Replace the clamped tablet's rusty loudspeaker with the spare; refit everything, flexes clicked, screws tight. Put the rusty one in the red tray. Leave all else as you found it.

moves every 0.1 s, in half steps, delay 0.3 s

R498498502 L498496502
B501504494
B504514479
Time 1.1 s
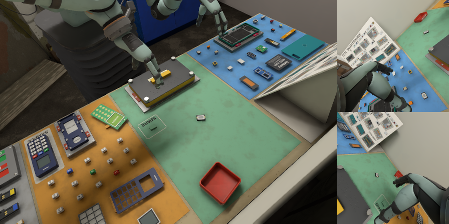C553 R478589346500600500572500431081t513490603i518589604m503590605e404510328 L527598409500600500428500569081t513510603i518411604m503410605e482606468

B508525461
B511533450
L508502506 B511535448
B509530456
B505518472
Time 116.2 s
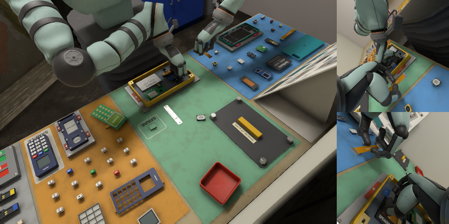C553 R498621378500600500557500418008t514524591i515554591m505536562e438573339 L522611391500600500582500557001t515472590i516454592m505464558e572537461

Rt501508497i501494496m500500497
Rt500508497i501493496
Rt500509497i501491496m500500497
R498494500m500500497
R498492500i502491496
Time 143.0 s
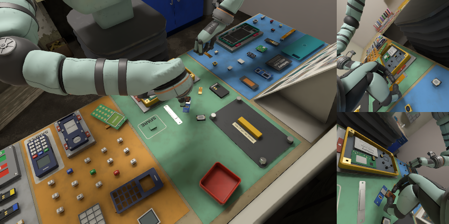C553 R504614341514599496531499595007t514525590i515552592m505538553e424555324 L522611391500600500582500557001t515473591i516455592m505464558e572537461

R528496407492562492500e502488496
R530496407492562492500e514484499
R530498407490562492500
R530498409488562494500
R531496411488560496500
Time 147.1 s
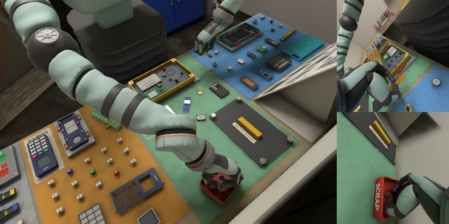C553 R521620283500594466600500501009t514524590i515554592m505536562e437552329 L522611391500600500582500557001t515473591i516455592m505464558e572537461

R487488567514558497500
R487496571514564495500
R487496571514566493500
R487496573514566491500
R487496573512566490500
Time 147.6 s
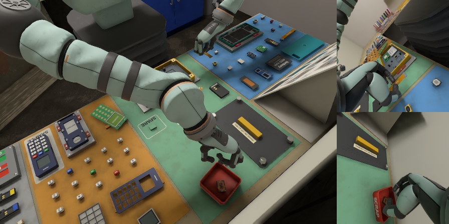C553 R519612294491596474595500469012t514522590i514557592m505537562e435539325 L522611391500600500582500557001t515473591i516455592m505464558e572537461

R485496573512566488500e531494517
R485498573510566488500
R485498575510566488500
R485500575508566488500
R487512565506560490500
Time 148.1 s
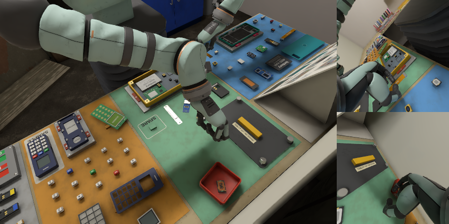C553 R516612314490599491560499420012t514522590i514557592m505537562e439536327 L522611391500600500582500557001t515473591i516455592m505464558e572537461

R488524553504550490500
R491532534502530494500
R495534514
R496522504502502500500
hold
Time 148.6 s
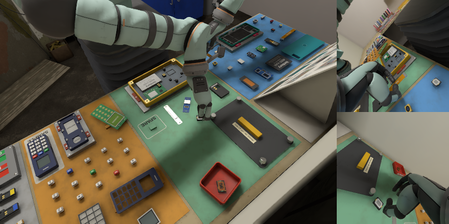C553 R514615332499600499507499400012t514522590i514557592m505537562e449537334 L522611391500600500582500557001t515473591i516455592m505464558e572537461

hold
hold
hold
hold
R498498498
R498500498
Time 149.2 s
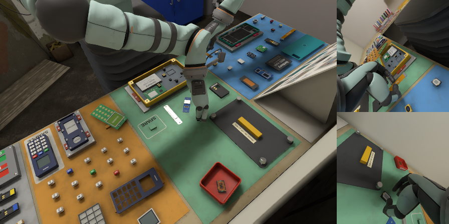C553 R514620334500600500503500400012t514522590i514557592m505537562e450541336 L522611391500600500582500557001t515473591i516455592m505464558e572537461

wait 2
R498496500
hold
R498504498498502500500
R498512498
R498514498
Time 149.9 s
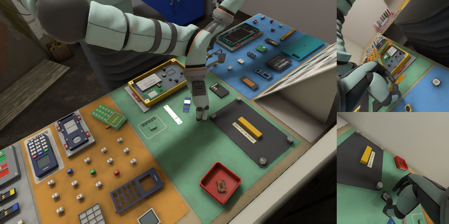C553 R514620334500600500503500400012t514522590i514557592m505537562e450541336 L522611391500600500582500557001t515473591i516455592m505464558e572537461

R498512500
R498510500
R498506502 Lt501495497i501503498
R498502502
hold
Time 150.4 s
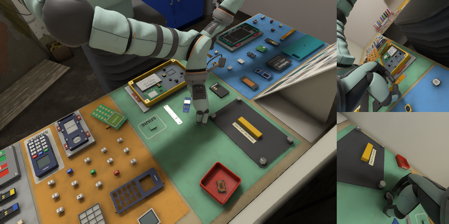C553 R514624333500600499502499400012t514522590i514557592m505537562e451544337 L522611391500600500582500557001t515473591i516455592m505464558e572537461

R496498500
Rt500502500i500497500
Rt501505500i501495500
Ri501495500
Ri500495500
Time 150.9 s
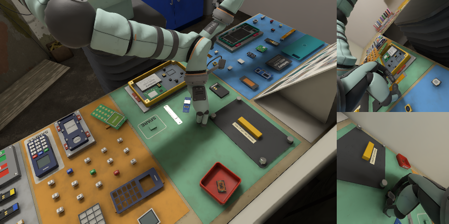C553 R514625333500600499502499400011t514522590i514556592m505537562e451545337 L522611391500600500582500557001t515472590i516454592m505464558e572537461

Rt500498499i500499499
Rt500501499i501497498m500500499
Rt500502498i501496497m500500498
R498496500t500503499i500497499m500500497
R498494500t500504499i500496499
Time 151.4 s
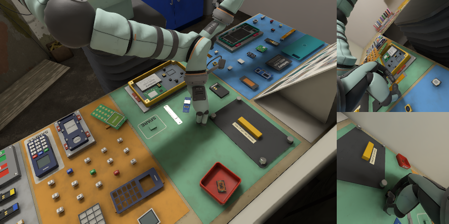C553 R514625333500600499502499400007t515524590i515552591m505536562e451545337 L522611391500600500582500557001t515472590i516454592m505464558e572537461

R498492500m500500497
R498490500t500505498i501495498
R496488502t501507497i501494497m500500497e502490500
R496486502e502488500
R498484500
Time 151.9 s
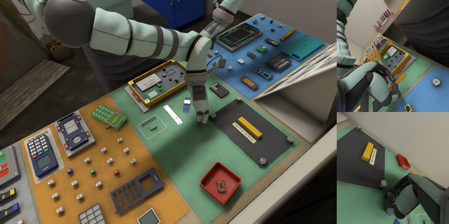C553 R514624333500600499502499400007t514525591i515552592m505537558e451544337 L522611391500600500582500557001t515472590i516454592m505464558e572537461

R498484500m500500498
hold
R498494500
Rm500501498
hold
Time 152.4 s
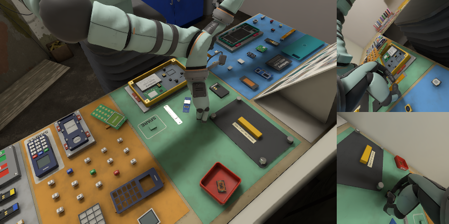C553 R514621333500600499502499400007t515525590i515552592m505537555e451542337 L522611391500600500582500557001t515472590i516454592m505464558e572537461

hold
Re488528494
R496498502e476556489
Re472568493
Re472572501
R498496500e474574509
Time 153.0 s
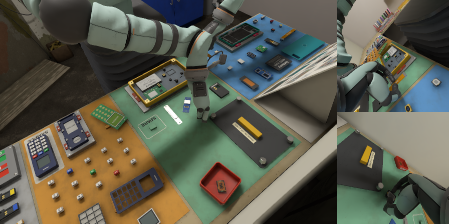C553 R514621333500600499502499400007t515525590i515552592m505538553e450544336 L522611391500600500582500557001t515472590i516454592m505464558e572537461

Re478566511
hold
hold
hold
hold
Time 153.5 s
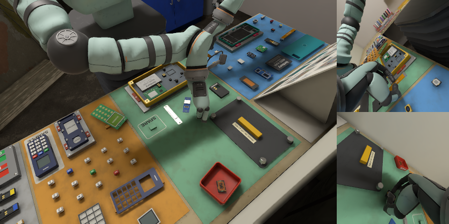C553 R514621333499600500502500400007t515525590i515552592m505538553e443563337 L522611391500600500582500557001t515472590i516454592m505464558e572537461

R496478502
R494460506500496498500
R491464514500474500500
R487478521500452500500
R485490527500440500500
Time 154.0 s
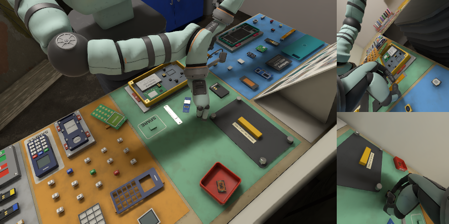C553 R514617334500600499503499400007t515525590i515552592m505538553e442561335 L522611391500600500582500557001t515472590i516454592m505464558e572537461

R483496529500436500500
R483496531502434500500
R483496531502434500500
R483498531500436500500
R483498531500436500500e463484481 Lt501496499i500505498
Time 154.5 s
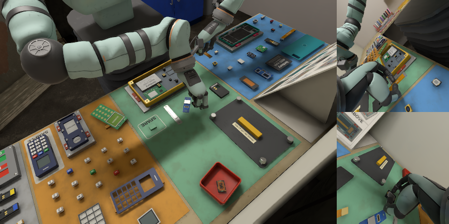C553 R511615341500600499555499417007t515525590i515552592m506538553e430560328 L522611391500600500582500557001t515472590i516454592m505464558e572537461

R485498531502434500500
R485498531502434500500
R483498531502434500500
R483496529500436500500
R483496531500436500500
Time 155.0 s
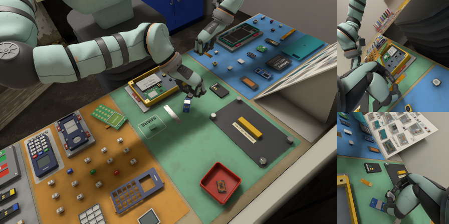C553 R507615349501600499591499459007t515525590i515552592m506538553e422557324 L522611391500600500582500557001t515472591i515454592m505464558e572537461

R485498531502434502500
R485498531502434502500
R485496531502434500500
R485496531502436500500
R485496531500436502500
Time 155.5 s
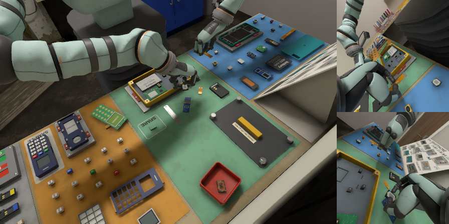C553 R503615357501600499598500521007t515525590i515552592m506538553e417550321 L522611391500600500582500557001t515472591i515454592m505464558e572537461

R485498531500434502500
R485498531500434500500
R485496531500434500500
R483496533500434500500
R483498533500434500500
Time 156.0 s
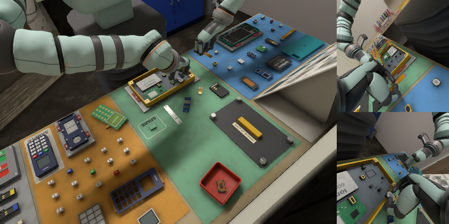C553 R499615366501600500562500578007t515525590i515552592m506538553e423546321 L522611391500600500582500557001t515472591i515454592m505464558e572537461

R483498533500434500500
R485496531500434500500
R485498531500436500500
R483498531500436502500
R483498531498436502500
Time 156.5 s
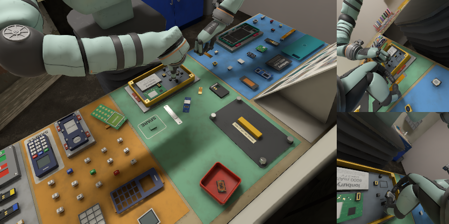C553 R496615375501600500504500600007t515525590i515552592m506538553e432551326 L522611391500600500582500557001t515472591i515454592m505464558e572537461

R485504527498438500500e549496532
R487510523500442500500
R491520516500464500500
R494526510
R494518504
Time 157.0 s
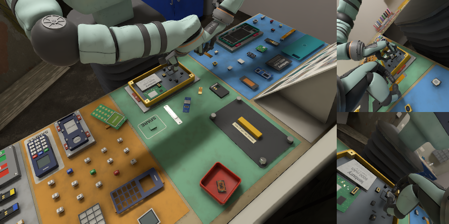C553 R492616382500600500451500587007t515525590i515552592m506538553e443552332 L522611391500600500582500557001t515472591i515454592m505464558e572537461

hold
hold
hold
R498500500
R496502498
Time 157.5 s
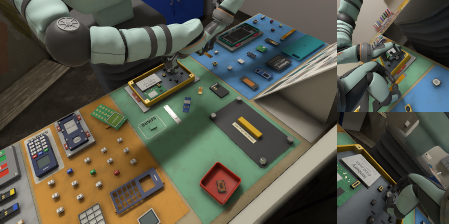C553 R492620384500600500443500582007t515525590i515552592m506538553e446555336 L522611391500600500582500557001t515472591i515454592m505464558e572537461

R496502498
R496502500
hold
R498500500
R500500500
R500500500
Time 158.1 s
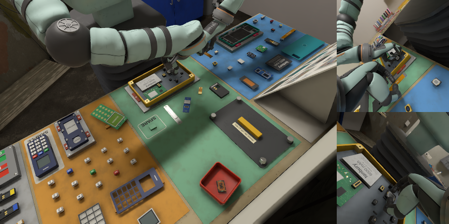C553 R491622384500600500443500582007t515525590i515552592m506538553e446555336 L522611391500600500582500557001t515472591i515454592m505464558e572537461

R500498500
R502498500
R502498500
R502498500
hold
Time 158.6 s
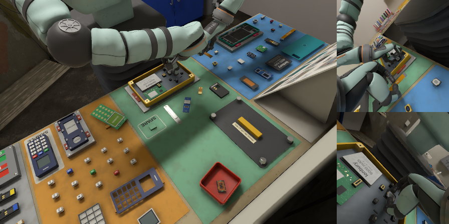C553 R492622384500600500443500582007t515525590i515552592m505538553e446556336 L522611391500600500582500557001t515472591i515454592m505464558e572537461

R500498500
R498498500t499506497i501493497
R496498500
hold
hold
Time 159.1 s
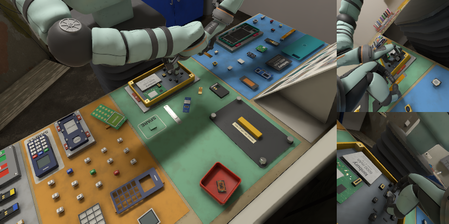C553 R492622384500600500443500582007t515525590i515552592m506538553e446556336 L522611391500600500582500557001t515472591i515454592m505464558e572537461

R498492500
R498486500
R498488500
hold
hold
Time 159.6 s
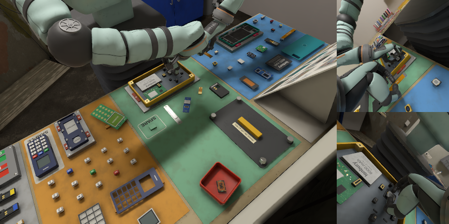C553 R492621384500600500443500582007t514525590i515552592m506538553e446555336 L522611391500600500582500557001t515472591i515454592m505464558e572537461

R492500500500502500500
R490502500500504500500
R492502500
Li501505497
R498500500
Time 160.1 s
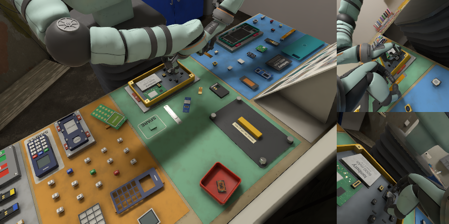C553 R491621384500600500444500583007t514525590i515552592m506538553e445555335 L522611391500600500582500557001t515472591i515454592m505464558e572537461

R498502500
hold
R500500502
R502500500
R502500500
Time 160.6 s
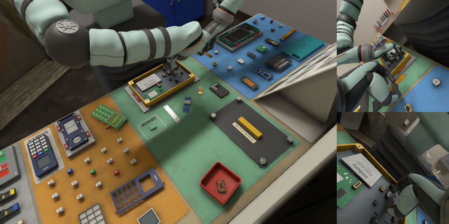C553 R491622383500600500444500583007t514525590i515552592m506538553e445556335 L522611391500600500582500557001t515472591i516454592m505464558e572537461

R502498500
hold
hold
hold
R498498500
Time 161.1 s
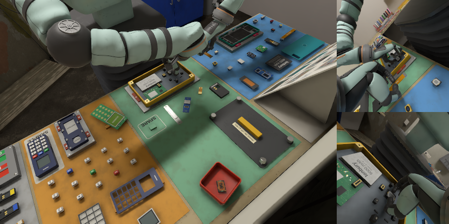C553 R492622383500600500444500583007t514525590i515552592m506538553e446556336 L522611391500600500582500557001t515472591i516454592m505464558e572537461

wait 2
Rt500505498i501495498
Rt500502499i500498499
Rt500499500i500501500
Rt500498500
Rt500497500i500502500
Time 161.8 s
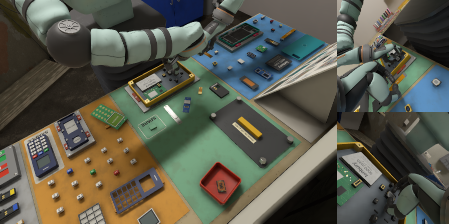C553 R492622383500600500444500583007t514525590i515552592m506538553e446556336 L522611391500600500582500557001t515472591i516454592m505464558e572537461

Rt500499500i500502500
R496494500i500503500m500499502
R496478500m500500505
R500464496500504500500t500498501i499503500m500500505
R513464477502520500500t500492501i499508500m500500505
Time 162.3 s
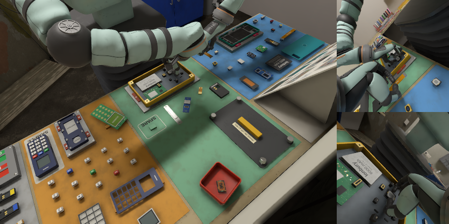C553 R492622383500600500444500583010t514523590i515554592m505538553e446556336 L522611391500600500582500557001t515472591i516454592m505464558e572537461

R526472457502538500500t499490501i498509499m500500505
R538484442502550502500m500499504
R544494438504556502500t499496500e483498487
R546496440504560500500t500499499i500502500e484500489
R548496446502562498500e486504491
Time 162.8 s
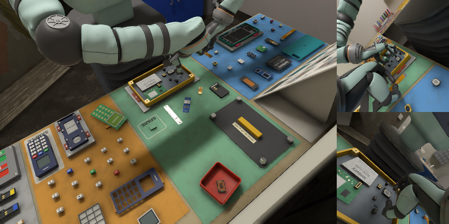C553 R495615378500600501458499591020t514517591i514562592m506537559e443552333 L522611391500600500582500557001t515472591i516454592m505464558e572537461

R550498456502560498500e490504496
R551498466504560498500
R551496476504562498500
R553498484502562498500
R556498494502560498500
